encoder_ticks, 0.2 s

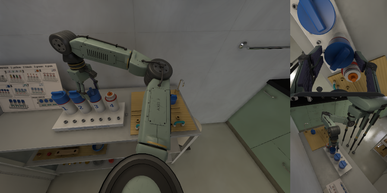R joints 20 105 -74 95 107 -104 17, 656 252 191, 0 0 -100, 89 -46 0, 73. Torso joints 615. Base. Head -5 45. Camera 237 -7 547, 71 -6 -71, -9 -100 0
2271,3246,1209,3128,3269,863,2240,73,615,0,0,2048,1991,2559

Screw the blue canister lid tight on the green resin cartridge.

2272,3251,1205,3128,3273,867,1948,72,615,0,0,2048,1992,2559
